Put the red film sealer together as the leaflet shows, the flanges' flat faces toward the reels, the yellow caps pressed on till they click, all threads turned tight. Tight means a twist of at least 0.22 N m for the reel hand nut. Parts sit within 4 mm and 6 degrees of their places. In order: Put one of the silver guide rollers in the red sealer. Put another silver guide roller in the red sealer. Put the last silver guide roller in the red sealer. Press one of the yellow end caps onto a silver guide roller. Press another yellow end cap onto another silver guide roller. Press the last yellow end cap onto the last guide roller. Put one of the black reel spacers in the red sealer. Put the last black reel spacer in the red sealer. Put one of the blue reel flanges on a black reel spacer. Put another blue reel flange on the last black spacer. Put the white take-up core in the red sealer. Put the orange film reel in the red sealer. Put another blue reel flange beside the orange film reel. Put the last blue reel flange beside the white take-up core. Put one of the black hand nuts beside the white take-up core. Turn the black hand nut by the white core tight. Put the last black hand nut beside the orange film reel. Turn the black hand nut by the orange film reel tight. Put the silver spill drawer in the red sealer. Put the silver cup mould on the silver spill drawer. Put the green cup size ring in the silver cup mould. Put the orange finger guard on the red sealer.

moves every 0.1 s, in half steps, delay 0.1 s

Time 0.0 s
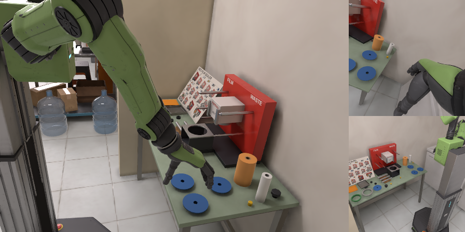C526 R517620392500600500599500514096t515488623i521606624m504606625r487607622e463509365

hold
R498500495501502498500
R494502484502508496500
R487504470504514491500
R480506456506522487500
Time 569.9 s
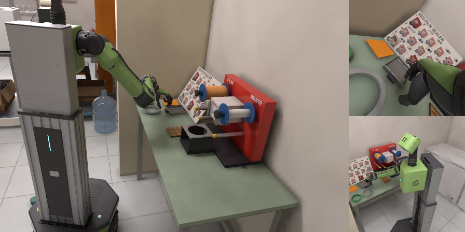C526 R498674640518598490587489548047t515517624i523579626m506580625r490540566e471627555

R532494532492526507500t500498500i500499500m501500500
R516496518496514505500t500507499i500497499m500498499r500500499
R506496507t500502500i500498500m500498500r500500501
Rt500505500i500496500m500497500r499500500
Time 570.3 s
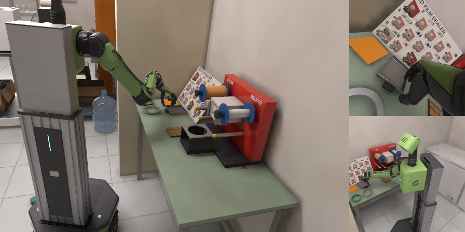C526 R503674646510598483594496533039t515520624i523574625m506575625r490540565e467631571

R501500498t500510498i500494499m500494499r500500498
Rt500499500i500501500m500500501r500500501
Rm500502501r500500501
hold
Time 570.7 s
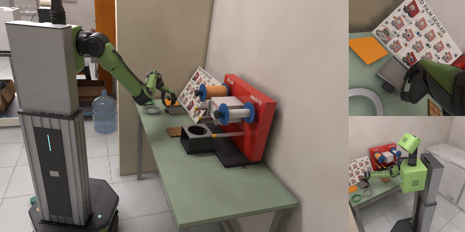C526 R504674645511598483594496533036t515522624i523573625m506573626r490540566e467631571

hold
hold
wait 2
R495518515502500505500
R492538527505498509500
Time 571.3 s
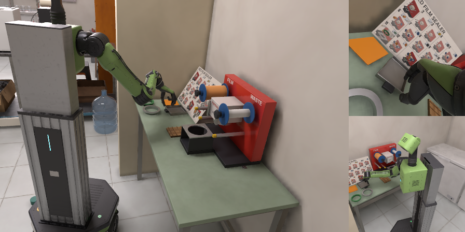C526 R503675646509598483594497533039t515520624i523574625m506574626r490540566e466631572

R490544526507498510500
R492538518506498507500
R496534509506500505500
R498528504505500502500
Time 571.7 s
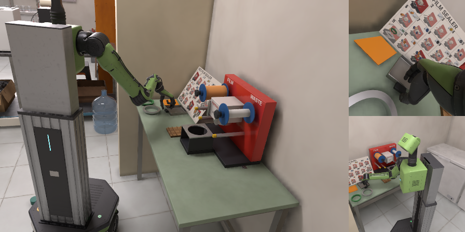C526 R502684651504599488594500534039t515520624i523574625m506574626r490540566e462634575

R500524500504498502500
R500518500
R498510499502500501500
R498502499
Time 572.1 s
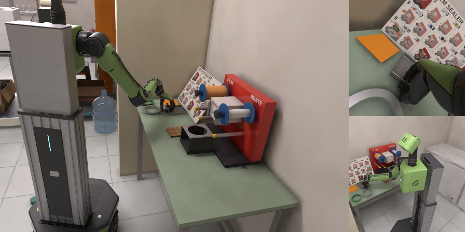C526 R502688651503599490594501535040t515520624i523574625m506574626r490540566e462635574

hold
hold
Rt500504500i500496500m500495500
Rt500505500i500495500m500494500
Rt500505500i500495500m500494500
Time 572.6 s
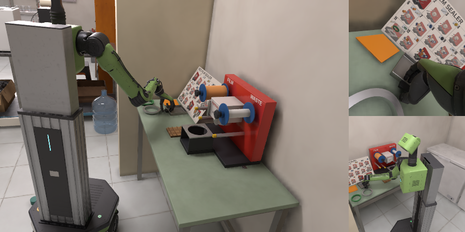C526 R501688651503599490594500535033t515523624i523572626m506570626r490540566e462635574

Rt500504500i500495500m500494500
Rt500503500i500495500m500494500
Rt500503500i500494500m500494500
Rt500504500i500494500m500499499
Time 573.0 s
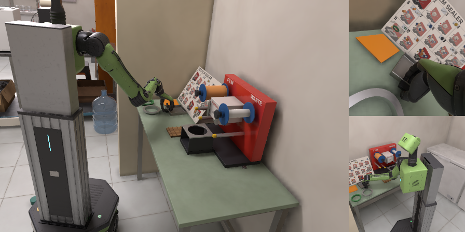C526 R502688651503599490594500535023t515527624i523566626m506564626r490540566e462635574

Ri500494500
Rt499499500i500494500
R500502500t500503499i500497499m500498499
Rt501513496i499494497m500494498r500500498
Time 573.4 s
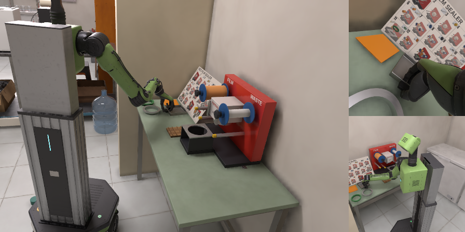C526 R502687651503599490594500535021t515527624i524562626m506564625r490540566e462635574

Rt502522493i498491496m499490496r500500497
Rt502523492i498489496
Rt502522493m499491497r500500497
Rr500500497
hold
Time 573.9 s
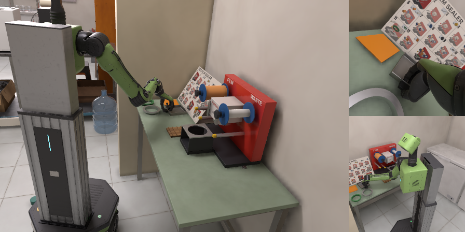C526 R501688651503599490594501535017t515529624i523561625m506562624r490540562e462635574

Rm500491496r500501497
R500498500
R500490500
R499478502499500497500r500501498
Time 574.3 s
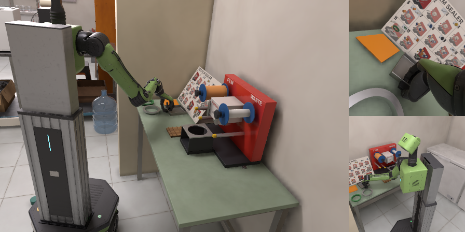C526 R501687651503599490594501535017t515529624i523562625m506562624r490541559e462635574

R493462501499498497500
R481450503498494495500
R452448505497482497500r500501498
R419454505498468499500
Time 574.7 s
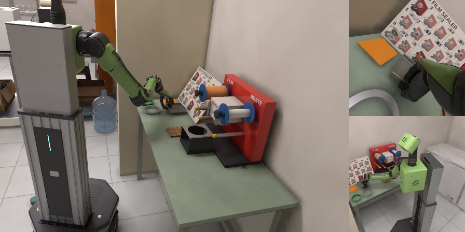C526 R500681651506599489593499537017t515530624i523562625m506562625r490542557e463634573

R395464503497460501500
R385474496498454504500
R381482492500452504500
R379488487500452504500
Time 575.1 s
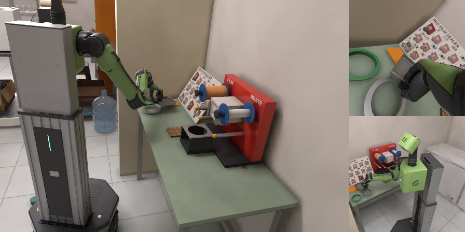C526 R476672651509599490576500565017t515530624i523562625m506562625r490543555e456639566

R378488482502454505500
R380490479504456506500
R382492475506458507500
R386496475507460508500
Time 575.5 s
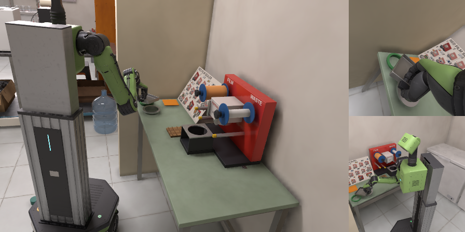C526 R451670647508600494550501587017t515530624i523562625m506562625r490543555e442646558

R400500479507468508500
R422502484506476507500
R455502493m500489495
R483500499501496503500
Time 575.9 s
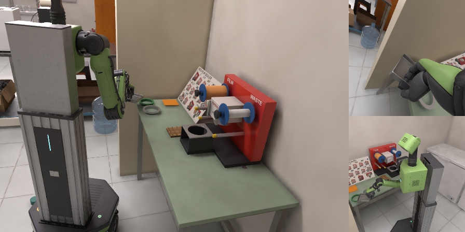C526 R432669643503600500530499595017t515530624i523562625m506562625r490543555e429649552

hold
R498500499
R498500499
R498500499502500501500 B500500496
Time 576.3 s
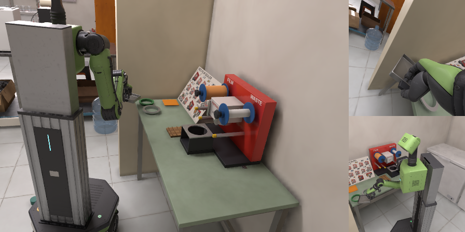C526 R431669643503600500529500596017t515530624i523562625m507562625r490543555e428649552

B500500488
B500500478
R503498499 B500500468
B500500460
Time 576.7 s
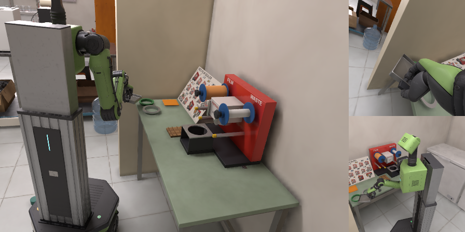C526 R435670640503600500534499594017t515530624i523562625m507562625r490543555e428649548

B500500453
B500500446
B500500439
B500500433
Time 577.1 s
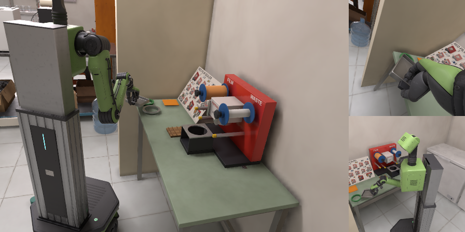C526 R448670629503600500548499588017t515530624i523562625m507562625r490543555e427649538

R501498498 B500500429
B500500425
B500500422
B500500420
